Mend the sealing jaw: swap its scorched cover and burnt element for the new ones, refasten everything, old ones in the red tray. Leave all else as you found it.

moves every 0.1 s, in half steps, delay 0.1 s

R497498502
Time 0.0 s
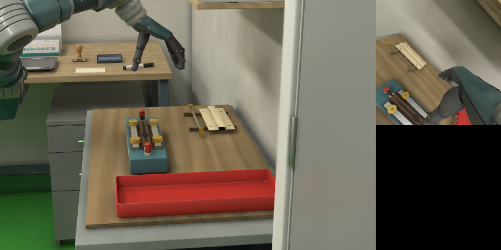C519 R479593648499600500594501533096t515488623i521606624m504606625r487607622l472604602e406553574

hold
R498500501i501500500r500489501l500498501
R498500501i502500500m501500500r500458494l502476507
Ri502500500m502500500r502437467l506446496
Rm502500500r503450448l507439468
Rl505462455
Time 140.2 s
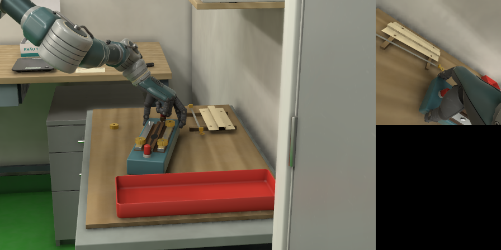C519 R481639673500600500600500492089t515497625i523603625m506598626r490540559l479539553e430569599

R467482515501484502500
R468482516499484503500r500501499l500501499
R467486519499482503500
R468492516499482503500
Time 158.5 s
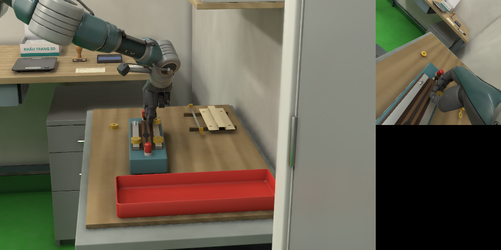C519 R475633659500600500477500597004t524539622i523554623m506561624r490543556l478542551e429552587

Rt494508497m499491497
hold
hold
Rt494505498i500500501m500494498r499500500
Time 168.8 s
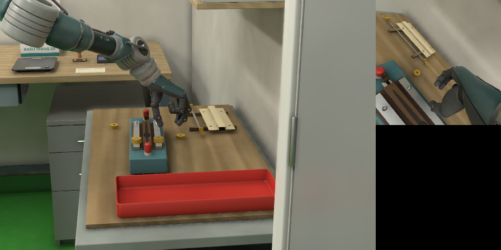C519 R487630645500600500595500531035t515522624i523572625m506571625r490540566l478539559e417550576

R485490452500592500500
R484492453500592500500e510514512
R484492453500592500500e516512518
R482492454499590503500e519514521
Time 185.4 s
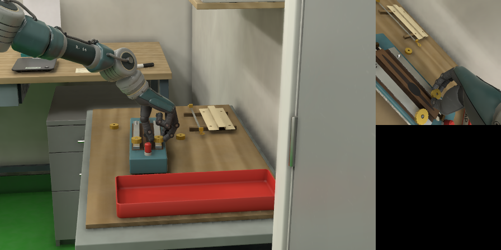C519 R481633625499600500592501539018t515529624i524561625m506562625r490542556l478542551e402550567

R500500500500446500500
R500500500500448500500
R500500500500444500500
R501500502502440499500
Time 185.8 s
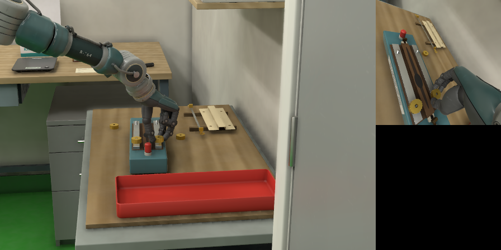C519 R481633625499600499570501572018t515529624i524561625m506563625r490542556l478542551e404547567

R501500502502434499500
R499500503500418500500
R499500503500400500500e556526542
R499500503503390501500
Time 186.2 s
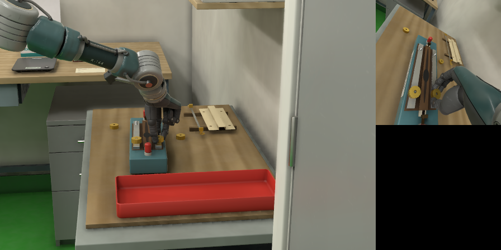C519 R480633624499600499523501597018t515529624i524561625m506562625r490542556l478542551e409551571

R499498503503388501500
R499500503500388500500
R498500504500388500500e575506578
R498498504500388500500
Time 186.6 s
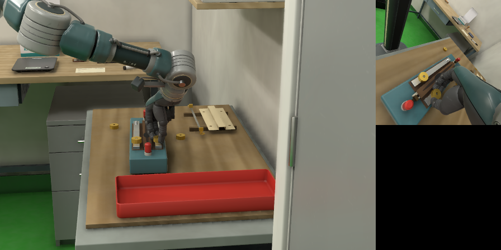C519 R481633624500600500446500584018t515529624i524561625m506562625r490542556l478542551e423556583

R499498506500386500500t500511497i499494498m500495498r500501500e564492575
R498500504500386500500t500503499i500498499m500499499
R498498504498398501500t500499500i500501500m500501500r500499500
R498498504498438501500t500499500i500502500m500501500r500499500
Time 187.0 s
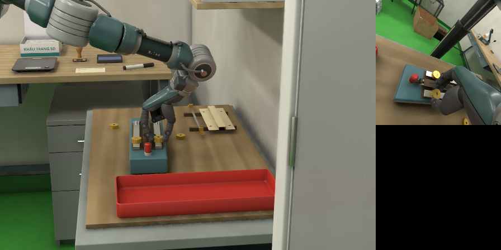C519 R481633624500600501402500519019t515528624i524561625m507563625r490542556l478542551e435554596

R498498504498476501500t500499500i500502500m500502500
Rt500498500i500502500m500503500
Rt499496500i500507500m500505500r500500502l500499501
Rm500505500r500499504
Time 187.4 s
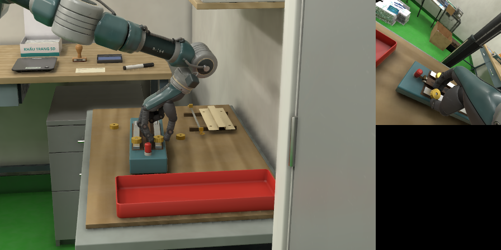C519 R481633624499600500400499501025t515526624i524564625m507566625r490541556l478542551e438554600

Rt500498500i499504500l501498505
R497498502500528500500r500499506l501499504
R497500502500572500500t500501500e483506478
R497500499500602500500r500500504l500500502
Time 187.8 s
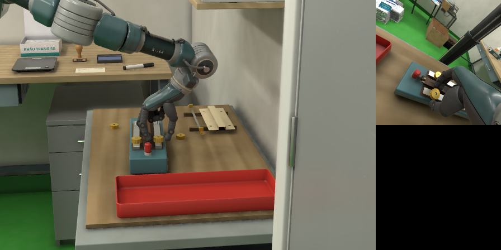C519 R481633624499600500401499515032t515523624i524570625m507570625r490540562l479540556e437554599

R498500501500610500500r500500502
R497498502501612497500r500500502l500500502e448502431
R498498504501612497500l500500502
R498498504500612500500
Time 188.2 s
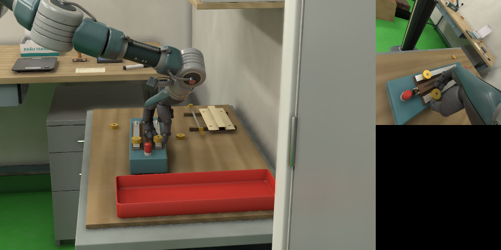C519 R481633624500600499442500581031t515524624i523569625m507570625r490540565l478540558e428555588

R499498503500612500500e430484433
R499498503501610497500l501500501
R498498501501606497500
R497498502501596497500
